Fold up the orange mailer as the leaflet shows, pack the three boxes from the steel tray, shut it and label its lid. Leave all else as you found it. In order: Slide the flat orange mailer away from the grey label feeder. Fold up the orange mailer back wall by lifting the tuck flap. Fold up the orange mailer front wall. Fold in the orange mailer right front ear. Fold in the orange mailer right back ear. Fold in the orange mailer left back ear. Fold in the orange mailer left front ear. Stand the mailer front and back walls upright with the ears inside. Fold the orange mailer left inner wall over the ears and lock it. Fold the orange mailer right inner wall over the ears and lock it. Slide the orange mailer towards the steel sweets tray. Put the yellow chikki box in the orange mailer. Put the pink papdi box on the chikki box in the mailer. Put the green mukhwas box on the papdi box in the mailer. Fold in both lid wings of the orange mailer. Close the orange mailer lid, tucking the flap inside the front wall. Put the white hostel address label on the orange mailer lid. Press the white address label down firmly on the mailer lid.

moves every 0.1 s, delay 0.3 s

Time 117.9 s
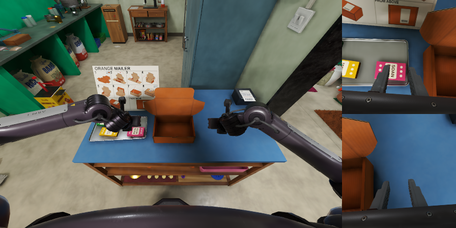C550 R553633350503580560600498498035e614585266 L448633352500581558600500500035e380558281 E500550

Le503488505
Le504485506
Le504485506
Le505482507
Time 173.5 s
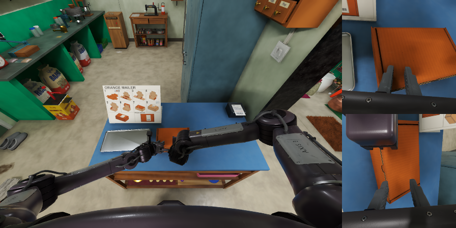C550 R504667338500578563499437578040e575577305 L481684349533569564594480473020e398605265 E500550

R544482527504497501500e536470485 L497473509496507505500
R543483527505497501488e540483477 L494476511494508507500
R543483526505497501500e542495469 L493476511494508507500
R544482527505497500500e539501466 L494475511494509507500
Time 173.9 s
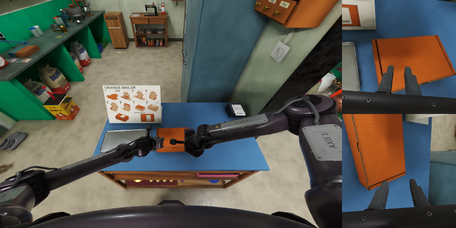C550 R521660349497573568497432573040e588560304 L480671350533572561594482471020e393600267 E500550

R544482527506497500500e533505466 L493476510494509508500
R543482527506497500500e527506468 L493477510494509508503
R543482526505497500500e520503473 L492477510494509508500
R543481527505498501500e514497480 L492476511494509507500
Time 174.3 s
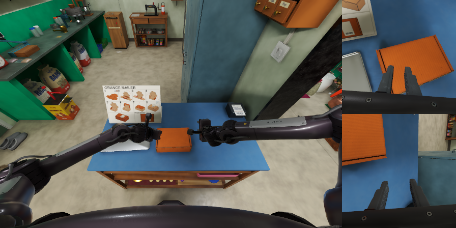C550 R540653361493569572495427568040e606556291 L477661355532580551591488460020e392595274 E500550

R542483526505497501500e509494487 L492477511493509507500
R542482526505497500500e506494491 L492476511493508508500
R542482526505497500500e505495493 L492476510494508508500e516478527
R542481526505497501500 L492477510494509508500e514470527
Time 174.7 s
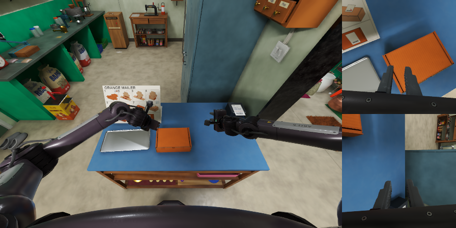C550 R559645374490563577493422562028e616557279 L474651360529587539586495449023e396590284 E500550

R543482526505498501500 L492476510494509508500e515464527
R539482524505498500500 L492477509495508507500e515465523
R523489514 L494486505497505504500e510477514
R507495504
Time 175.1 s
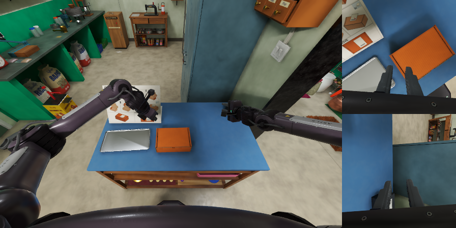C550 R578637386485557581490418556028e619554274 L471640365522594527579499438023e402580295 E500550

L497499498
hold
hold
hold
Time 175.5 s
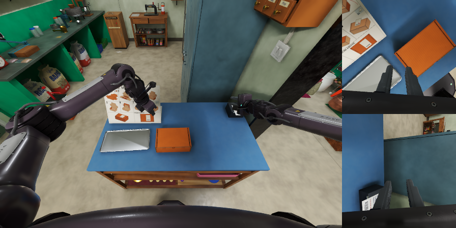C550 R589633393483553583489415552028e618553273 L468634368518596521574501432023e404570300 E500550

R499500499 L501500499
R498500499 L501501499
hold
hold
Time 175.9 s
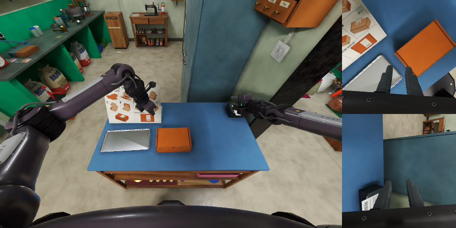C550 R589633393484553583489415552028e619553274 L468634368518596521574501432023e405570301 E500550

hold
hold
B500497500
B501489500
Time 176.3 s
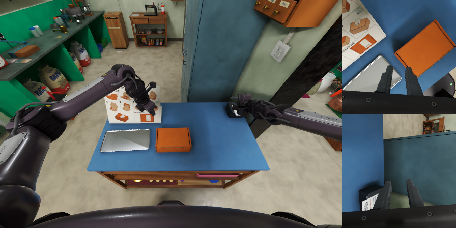C550 R589633393484553583489415552028e619553274 L469634368518596521574501432023e405570301 E500550

B502477500
B504465500
B504457500
B505452499
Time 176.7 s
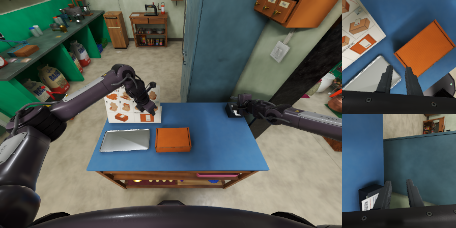C550 R589633393484553583489415552028e620553274 L469634368519596521574500432023e406570301 E500550

B505450499
B505451500
B504457500
B503465500
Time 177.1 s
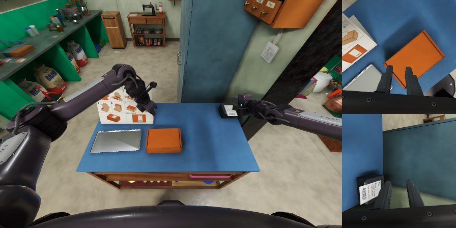C550 R590633393484553583489415552028e619553274 L469634368518596521574501432023e406570301 E500550

B502475500
B501487500
hold
hold
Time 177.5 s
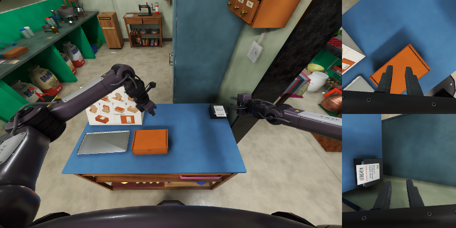C550 R588633393483553583490415552028e617553273 L468634368518596521574501432023e403570300 E500550

hold
hold
hold
hold
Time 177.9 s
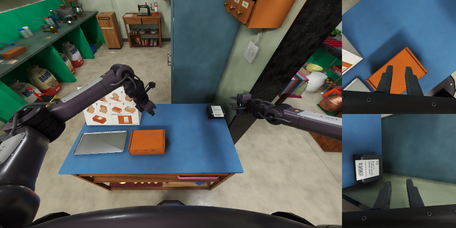C550 R588633393484553583489415552028e618553274 L468634368518596521574501433023e404570300 E500550

hold
hold
hold
hold
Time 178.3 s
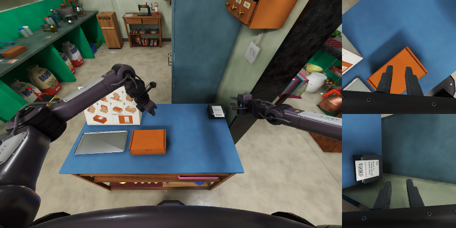C550 R589633393484553583489415552028e618553274 L469634368518596521574501432023e405570301 E500550

R499500499 L499501498
R500505499e498507504 L500505499e504506502
R500512498e498514503 L500512499e503513502
R499518498e498520503 L500518499e503519502
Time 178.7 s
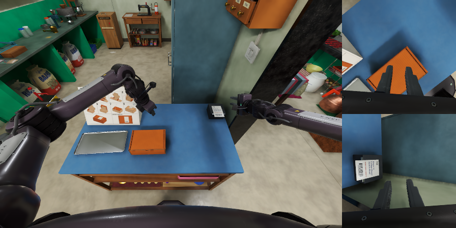C550 R589633393484553583489415552028e619553274 L469634368518596521574501432023e405570301 E500550

R499522499e497523505 L499522499e503522501
R498523499e497523506 L498524499e503522501
R498522499e497523505 L498523498e502521501
R499520498e498522504 L499521498e502521501
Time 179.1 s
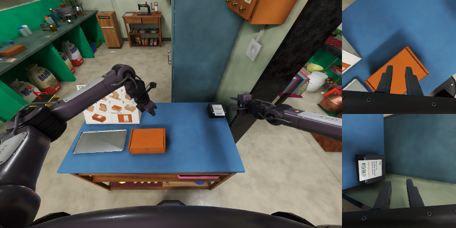C550 R589633393484553583489415552028e618553274 L469635368518596521574501432023e405570301 E500550

R499519498e498522503 L499519498e503521502
R499520499e498523504 L499521498e503522502
R499520499e498523504 L499521499e503522502
R499520499e498523504 L499521499e503522502
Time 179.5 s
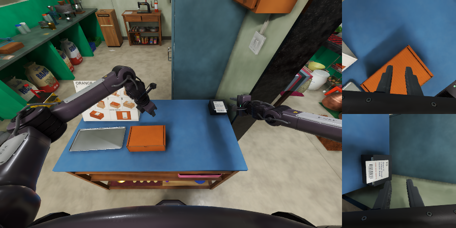C550 R589635393484553583489415552028e618554274 L469636368518596521574501432023e405570301 E500550

R499522499e498523504 L499521499e503522501
R499519498e498521504 L499519499e503520501
R499516498e498519503 L499518499e503518502
R499517499e498520503 L499518498e503519502
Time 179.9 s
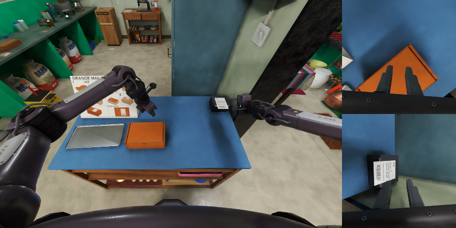C550 R589634393484553583489415552028e618554274 L469636368518596521574501432023e405570301 E500550

R499517499e498520503 L499517498e502519502
R499511499e499517501 L499512499e502516502
R499504499e499510501 L499505499e503509502
hold
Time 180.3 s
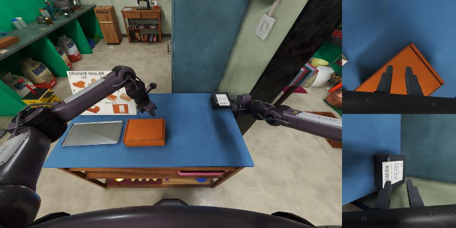C550 R589635393484553583489415552028e618554275 L469636368518596521574501432023e405571301 E500550

hold
hold
hold
R500511504507500501500
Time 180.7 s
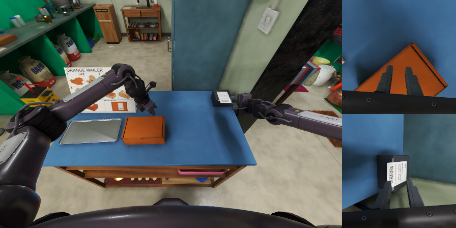C550 R589633393484553583489415552028e619553274 L469634368518596521574501433023e405570301 E500550

R500523509515500503500
R500529509517500504500
R500525509517500503500
R500520511514500502500
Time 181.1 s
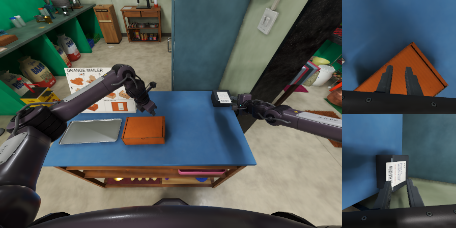C550 R589635394483550585490413549028e618555275 L469634368518596521574501432023e405570301 E500550

R499514513510500502500
R498508516507501501500
R498505516504501501494
R499502512
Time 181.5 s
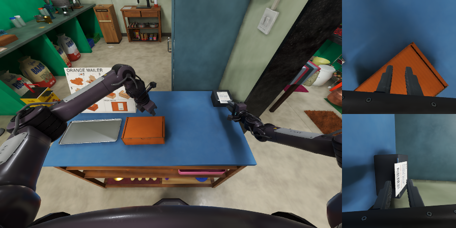C550 R590646399481528594494404527028e609571282 L469634368518596521574501432023e405570301 E500550

R500499507
R499498503
R499498500
R499498499501500499494
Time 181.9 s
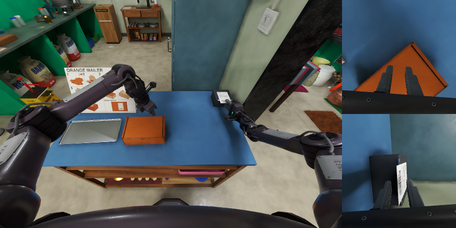C550 R589649406481521596496402521028e602580287 L469635368518596521574501433023e405570301 E500550

hold
R499499498500500500494
hold
R499498499500500500497
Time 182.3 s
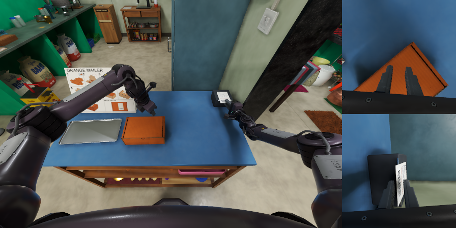C550 R589649407482521596496402520016e600580288 L469634368518596521574501432023e405570301 E500550

hold
R499498499500500500497
R499497499
R499498496
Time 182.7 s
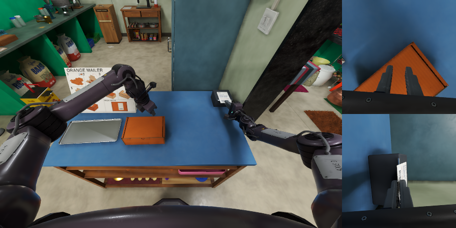C550 R589650407482521596496402521003e601580287 L469634368518596521574501432023e405570301 E500550

R499491492e509487499
R499481485e517478494
R499472480e522474488
R499470478
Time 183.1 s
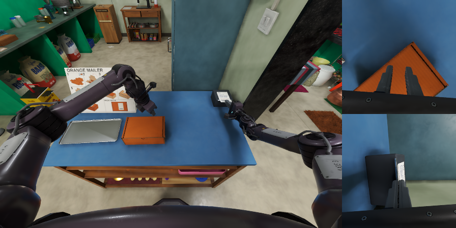C550 R590648407482520596498402520000e601580287 L469635368518596521574501432023e405570301 E500550

R499474480
R499484489
R499494497
hold
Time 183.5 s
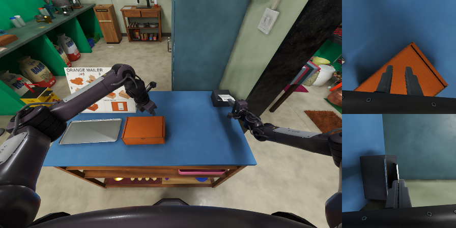C550 R589638400482521596496402521000e611568282 L469634368518596521574501432023e405570301 E500550

hold
hold
hold
R499498498
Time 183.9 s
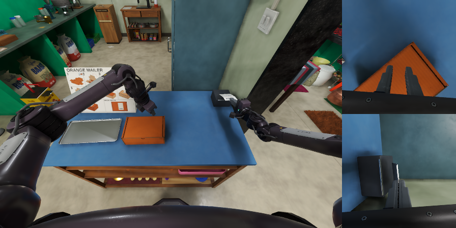C550 R590634397482521596496402521000e614565278 L469634368518596521574501432023e405570301 E500550

R499498498
hold
R499498499
hold
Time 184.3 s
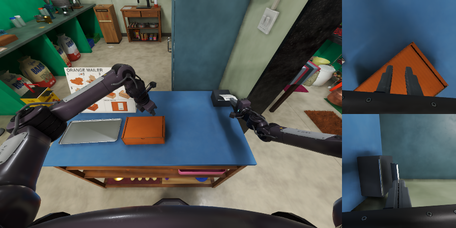C550 R589634397481521596496402521000e614565278 L469634368518596521574501432023e405570301 E500550

hold
R499497499 L499497499
R499491499e497493504 L499491499e502491502
R499482499e498485504 L499483499e502483501
R499475499e499480502 L499477498e503479501
R499474498e499479501 L499475497e503478502
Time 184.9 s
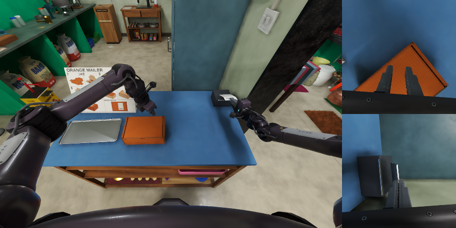C550 R590634397481521596496402521000e614565278 L469634368518596521574501432023e405570301 E500550

R499476498e499479502 L499476498e503478502
R499479499e498482503 L499479499e503480502
R499480499e498483503 L499481499e503481502
R499481499e498483503 L499482499e503482501
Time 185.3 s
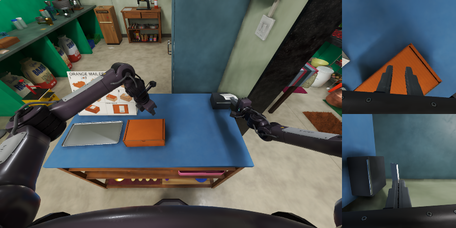C550 R590632397481521596496402521000e615564278 L469633368518596521574501433023e405569301 E500550

R499480499e497483503 L499481499e503481501
R499482499e496484505 L499483498e503481501
R499489498e495490506 L499490498e503487501
hold
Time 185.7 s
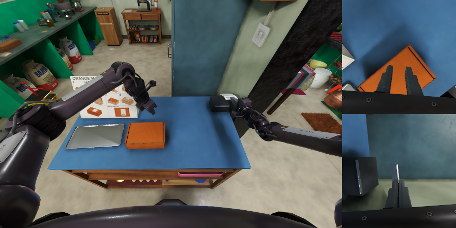C550 R590632397482521596496402521000e615564278 L469632368518596521574501432023e405569301 E500550

hold
hold
hold
R499500496 L499498499
